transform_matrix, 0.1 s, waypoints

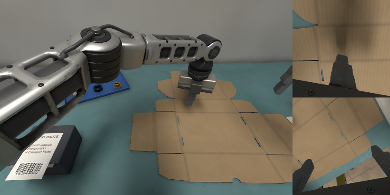R 409 -281 212, 9 2 -100, -14 -99 -3, 110. L 520 -63 41, 0 0 -100, -5 -100 0, 0. Base. Head 12 42. Camera 121 18 400, 73 16 -67, 21 -98 0
right matrix: 0.986 -0.142 0.092 0.409 -0.144 -0.989 0.019 -0.281 0.088 -0.032 -0.996 0.212; gripper: 0.110
left matrix: 0.999 -0.052 0.001 0.520 -0.052 -0.999 0.000 -0.063 0.001 0.000 -1.000 0.041; gripper: 0.000
base: 0.000 0.000 0.000
head: 0.217 0.734

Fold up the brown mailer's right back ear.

right matrix: 0.986 -0.142 0.091 0.409 -0.144 -0.989 0.019 -0.282 0.087 -0.032 -0.996 0.211
left matrix: 0.999 -0.052 0.003 0.516 -0.052 -0.999 -0.001 -0.070 0.003 0.001 -1.000 0.006; gripper: 0.001
head: 0.211 0.734
